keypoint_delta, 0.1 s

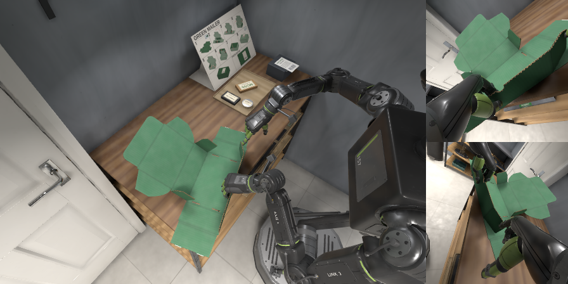R 183 846 619, 0 100 0, -88 -1 -47, 71, tips 15 -12 123, 16 105 124, 6 43 74, -10 40 66, -21 39 60. L 79 865 386, -7 100 1, 92 7 -38, 0, tips 15 -43 122, 20 -55 124, 4 -55 124, -13 -54 122, -28 -54 109. Base. Camera 1770, 0 82 58, 100 0 0

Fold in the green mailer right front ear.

R473500495503500503495500499t499499500i500501500m500500500r500500500l500500500 L499514500505500497504501497t506464478i500519491m501509496r501507497l501502499 B500500500
